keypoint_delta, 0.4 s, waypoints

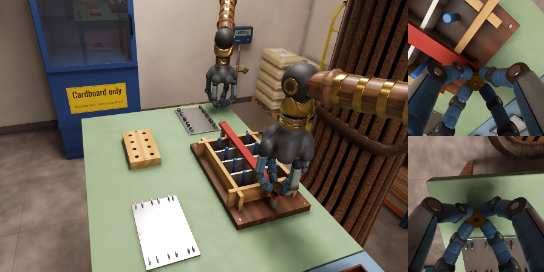R 97 591 1213, 0 100 0, -47 0 -88, 21, tips 0 -20 177, 21 -1 177, 2 21 176, -19 2 176. L 216 515 592, 0 100 0, 97 0 23, 21, tips 0 20 179, 21 0 179, 0 -21 178, -21 0 178. Base. Camera 1475, 3 53 84, 100 -5 0

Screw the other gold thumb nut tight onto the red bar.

R499459453494500488508500514t500528482i459503469m497461471r538496472 L501499500485500497514500503t500482490i476501486m500526484r522501487 B500500500
